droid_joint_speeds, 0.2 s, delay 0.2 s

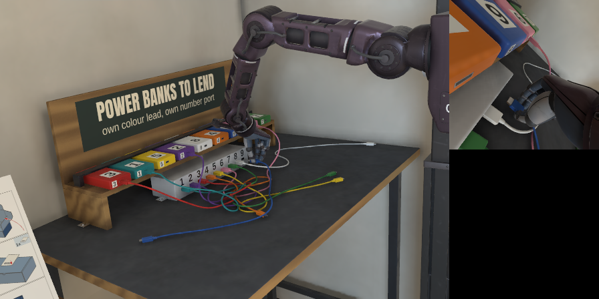R joints -5 107 -94 81 -52 40 -44, -67 -616 873, -4 0 -100, -100 5 4, 11, tips 12 26 104, 19 50 105, 4 49 105, -9 36 47, -18 35 43. Torso joints 691. Base. Camera 1081 158 1322, -76 -59 -29, -59 80 -9

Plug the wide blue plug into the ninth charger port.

[0.00, 0.00, 0.00, 0.00, 0.00, 0.00, 0.00, 1.00, 0.000, 0.000, 0.000, 0.000, 0.000, 0.000, 0.000, 0.000, 0.000, 0.000, 0.000, 0.000, 0.000, 0.000, 0.000, 0.000, 0.000, 0.000, 0.00]
